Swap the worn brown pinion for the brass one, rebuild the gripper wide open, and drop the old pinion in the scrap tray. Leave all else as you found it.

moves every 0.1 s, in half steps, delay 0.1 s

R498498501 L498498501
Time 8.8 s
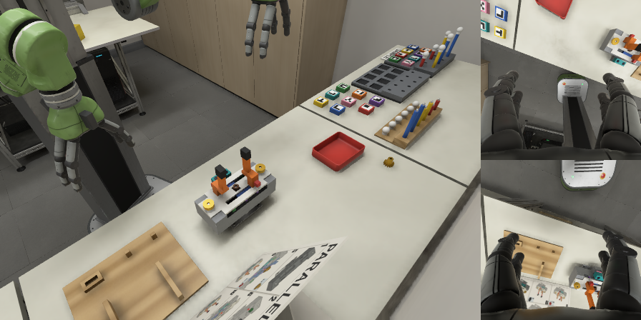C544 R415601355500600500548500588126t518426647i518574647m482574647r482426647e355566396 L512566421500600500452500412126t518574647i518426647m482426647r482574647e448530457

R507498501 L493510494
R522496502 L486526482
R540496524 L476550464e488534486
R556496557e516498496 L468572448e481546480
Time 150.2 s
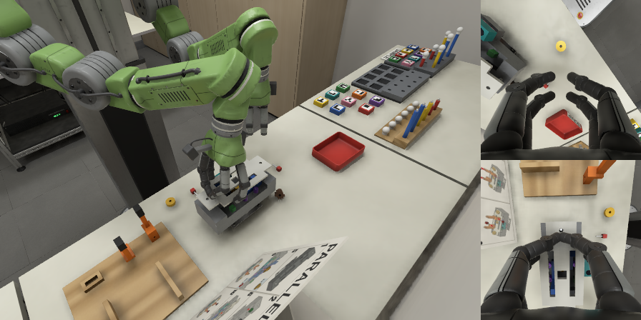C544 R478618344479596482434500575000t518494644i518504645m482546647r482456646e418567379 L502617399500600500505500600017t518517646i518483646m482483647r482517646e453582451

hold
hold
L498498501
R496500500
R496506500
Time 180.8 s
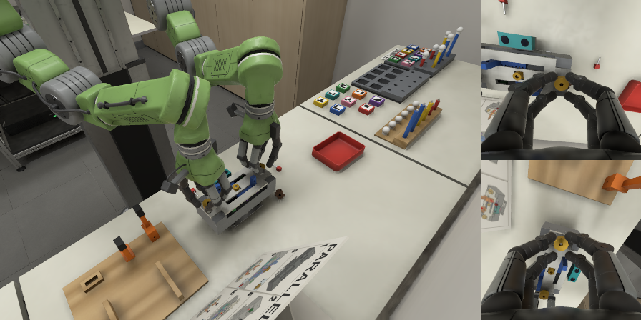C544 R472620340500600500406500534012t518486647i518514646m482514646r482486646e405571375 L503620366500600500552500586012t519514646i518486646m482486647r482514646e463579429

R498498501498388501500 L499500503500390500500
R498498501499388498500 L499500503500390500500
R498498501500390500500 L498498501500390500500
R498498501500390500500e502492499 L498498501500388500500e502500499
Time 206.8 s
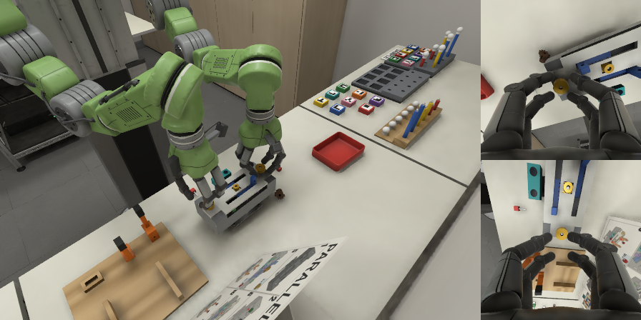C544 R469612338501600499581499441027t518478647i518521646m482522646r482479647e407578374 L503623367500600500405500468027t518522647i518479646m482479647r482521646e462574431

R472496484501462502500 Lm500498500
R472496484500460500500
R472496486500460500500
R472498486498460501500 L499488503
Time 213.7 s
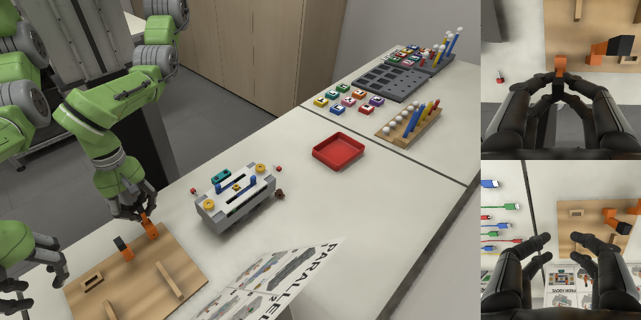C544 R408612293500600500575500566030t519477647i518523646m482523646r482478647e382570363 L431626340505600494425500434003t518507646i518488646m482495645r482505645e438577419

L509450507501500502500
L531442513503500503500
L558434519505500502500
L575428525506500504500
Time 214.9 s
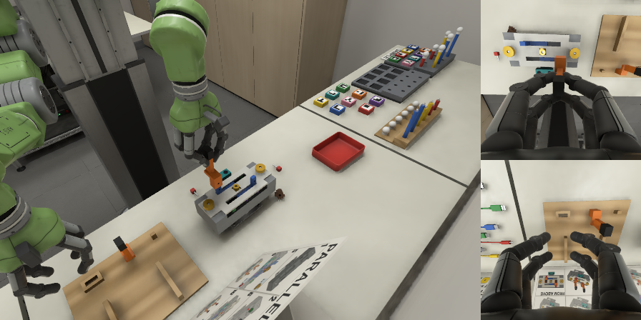C544 R418613302498600502575501566030t519477647i518523646m482523646r482478647e385571367 L478599355499600500425499434003t518507646i518488646m482495645r482505645e455561425

R566510559505500502500 L587496544
R556508551 L567502535
R540506540504500500500 L540510524
R526504526503500501500e509502501 L516516513e502492510
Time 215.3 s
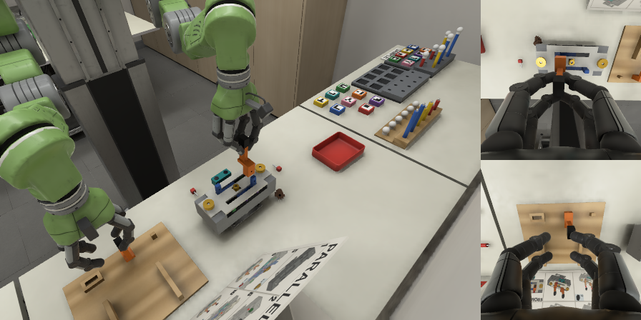C544 R430615312496600504575500566030t519477647i518523646m482523646r482478647e388572370 L492600362499600500425499434003t518507646i518488646m482495645r482505645e460560428

R514500514 L502514504
R505498507 L498506501
hold
hold
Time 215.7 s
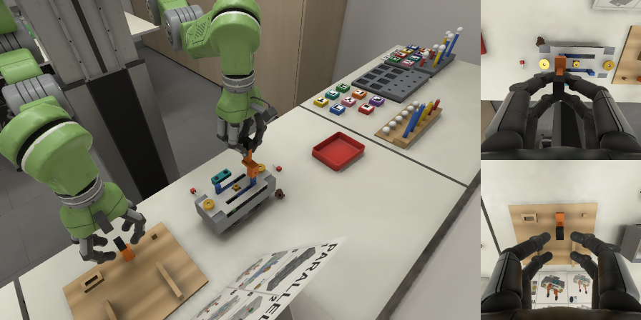C544 R432616314495600505575500566030t519477647i518523646m482523646r482478647e389572370 L493602363499600500425500434003t518507646i518488646m482495645r482505645e459559429

hold
hold
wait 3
R496512502 L496504500498500494500
R496526502503500501500 L492510497495500489500
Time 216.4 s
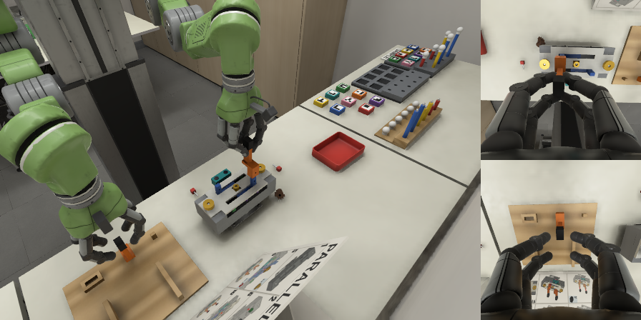C544 R432616314495600505575500566030t519477647i518523646m482523646r482478647e389573370 L493602362501600499425500434003t518507646i518488646m482495645r482505645e459560430

R496540502 L493516499
R498544501 L496516500
R496544502 L498510501
R497536503
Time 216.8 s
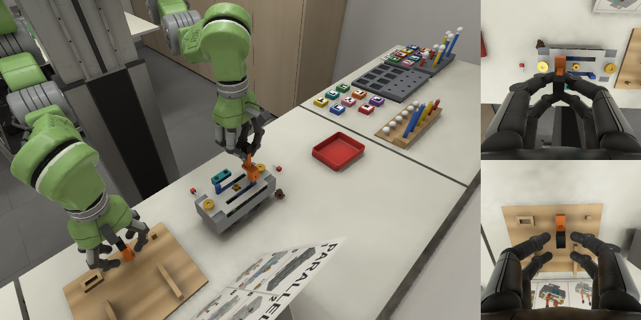C544 R432625314495600507575500566030t519477647i518523646m482523646r482478647e389577370 L492605362504600498425502434003t518507646i518488646m482495645r482505645e458563431

R497526503
R498516505
R499506503
hold
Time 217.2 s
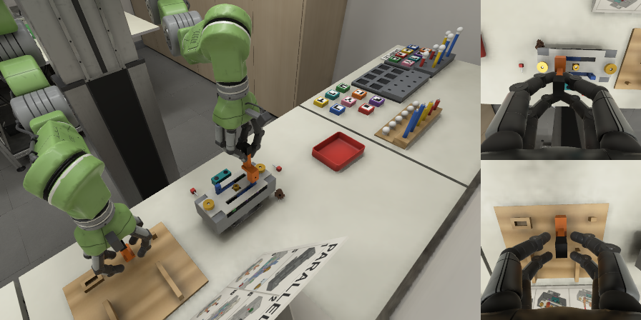C544 R431629314495600506575500566030t519477647i518523646m482523646r482478647e388579371 L492605362504600498425502434003t518507646i518488646m482495645r482505645e458563431

hold
hold
Re503510497 L499508503
L499518503
L499522503
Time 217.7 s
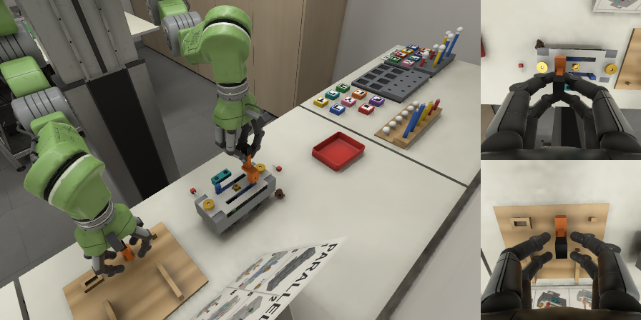C544 R431630314495600506575500566030t519477647i518523646m482523646r482478647e388581371 L492608362504600498425502434003t518507646i518488646m482495645r482505645e457565431

L501516502
L501510502
L502504504
hold
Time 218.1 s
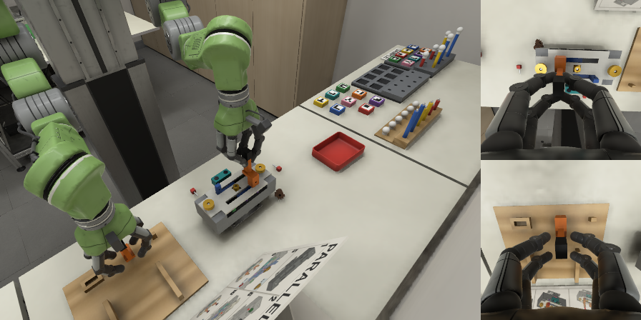C544 R431629314495600506575500566030t519477647i518523646m482523646r482478647e388581371 L492610362505600498425502434003t518507646i518488646m482495645r482505645e457566431

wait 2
Rt500505500i500495500m500496500r500505500 Lt500489495i500517493m500515493r500485493
Lt500501500i500501500m500501500r500499500
Rt500505500i500495500m500495500r500505500 Li500499500m500499500r500501500
Rt500505500i500495500m500495500r500505500 Lt500501500i500499500m500499500r500501500
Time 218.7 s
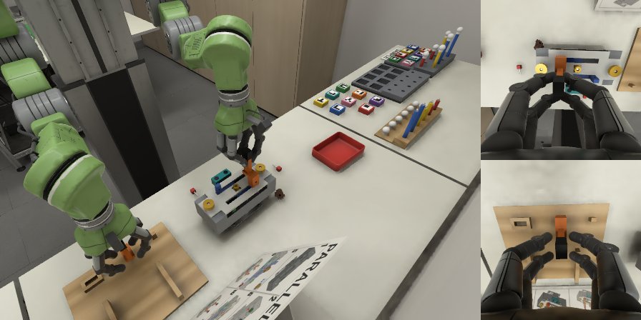C544 R431629314495600506575500566021t519482647i518519646m482520646r482481647e388581370 L492610362505600498425502434006t518509647i518487647m482494646r482506646e457566431

Rt500505500i500495500m500495500r500505500 Lt500501499i500498499m500499499r500501499
Rt500505500i500495500m500495500r500506500 Lt500502499i500498499m500498499r500502499
Rt500505500i500495500m500495500r500506500 Lt500509500i500491500m500490500r500510500
Rt500505500i500495500m500495500r500506500 Lt500514501i500488501m500485501r500515501
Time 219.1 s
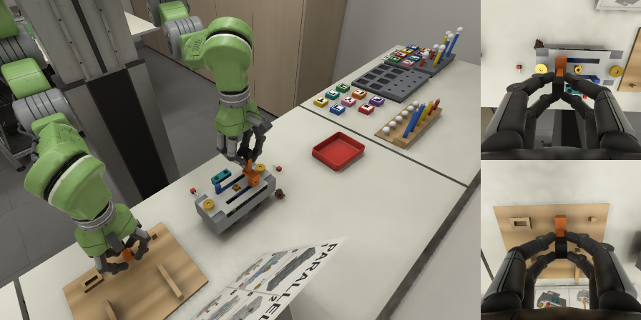C544 R432629314495600506575500566010t519488647i518513647m482514646r482487647e388581370 L492610362504600498425502434011t518511646i518484646m482491645r482508645e457566431

Rt500501500i500499500m500495500r500506500 Li500491500m500487501r500513501
Rt500499500m500495500r500506500 Lt500505500i500497500r500508501
Ri500500499m500495500 Lt500501500i500501500m500496500
Rm500495500 Lr500502500
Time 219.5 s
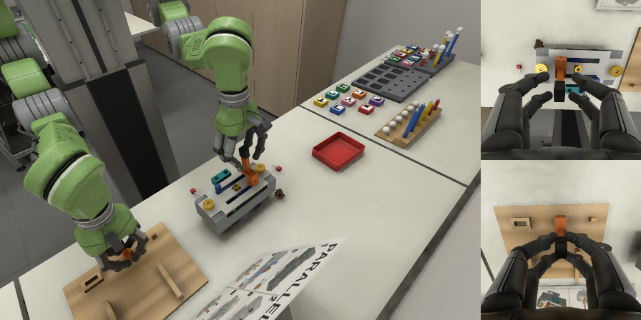C544 R432629314495600506575500566009t519488647i518513647m482509647r482494647e388581370 L492610362504600498425502434033t518524647i518475646m482477646r482522646e457566431

Rt500507498i500492497m500493497r500508496
Rt500515493i500480491m500482490r500520489
Rt500522489i500470484m500472482r500530481
Rt500522488i500468482m500471481r500531479
